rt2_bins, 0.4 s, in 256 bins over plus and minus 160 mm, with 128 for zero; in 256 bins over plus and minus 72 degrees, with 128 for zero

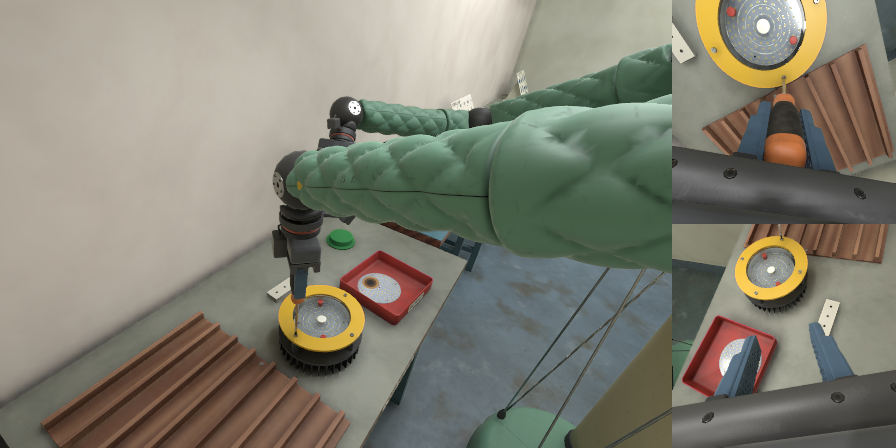R 834 -241 265, 7 71 -70, 99 -10 0, 50. L 883 78 222, 0 1 -100, -29 96 0, 27. Base. Camera 841 551 658, -2 -85 -53, -100 -3 9

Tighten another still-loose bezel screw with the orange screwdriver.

0 128 128 128 128 128 128 140 128 128 130 128 128 62 254 128 128 128
